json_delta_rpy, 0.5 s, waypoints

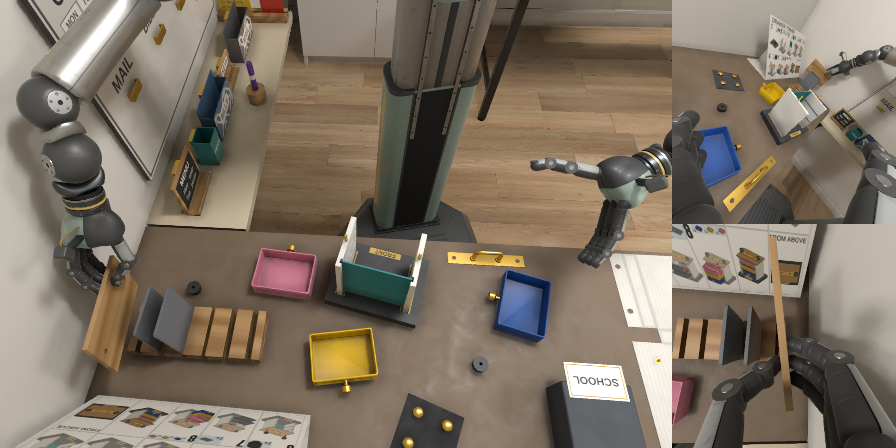R 335 -724 971, 43 -15 -89, -13 -99 10, 2, tips 0 -10 144, 23 10 147, 0 10 146, -23 10 146. L 379 73 1023, 21 -91 -35, -80 -37 48, 126, tips 0 94 132, 23 -93 134, 0 -93 134, -23 -93 134. Base. Camera 703 -350 1661, -51 5 -86, 16 99 -3

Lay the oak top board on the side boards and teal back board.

{"right": {"position": {"x": 28.7, "y": 16.2, "z": 81.0}, "rotation": {"roll": -12.2, "pitch": -10.4, "yaw": 15.7}, "grip": 0.00, "thumb": {"thumb_x": 0.0, "thumb_y": 23.6, "thumb_z": -13.9}, "index": {"index_x": 0.0, "index_y": -12.8, "index_z": -5.6}, "middle": {"middle_x": 0.0, "middle_y": -12.9, "middle_z": -6.0}, "ring": {"ring_x": 0.0, "ring_y": -11.7, "ring_z": -5.2}}, "left": {"position": {"x": 0.0, "y": 0.6, "z": 0.0}, "rotation": {"roll": -0.1, "pitch": -0.1, "yaw": 0.1}, "thumb": {"thumb_x": 0.0, "thumb_y": 0.3, "thumb_z": -0.2}, "index": {"index_x": 0.0, "index_y": -0.4, "index_z": -0.5}, "middle": {"middle_x": 0.0, "middle_y": -0.3, "middle_z": -0.2}, "ring": {"ring_x": 0.0, "ring_y": -0.2, "ring_z": -0.4}}, "base": {"forward": -0.4, "left": -0.6, "turn_left": 0.0}}
